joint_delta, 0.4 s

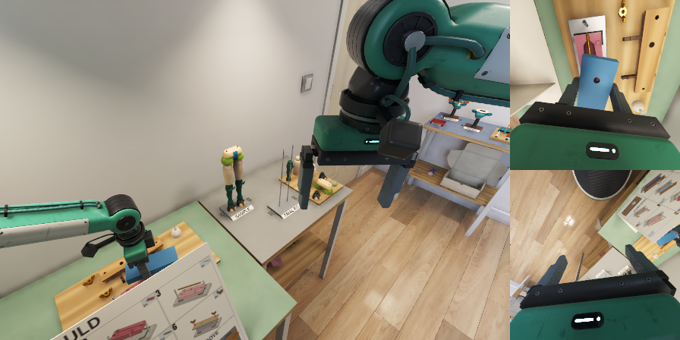R joints 122 42 -86 121 -57 98 -97, 400 -140 1246, 0 0 -100, 0 100 0, 110. L joints 92 53 -115 104 84 -66 -12, 552 304 867, 0 0 -100, 90 44 0, 56. Torso joints 669. Base. Camera 144 -1 1477, 82 -2 -57, -3 -100 0

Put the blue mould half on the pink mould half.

R500500500499499500499500 L469539496526461520666489 B500500500
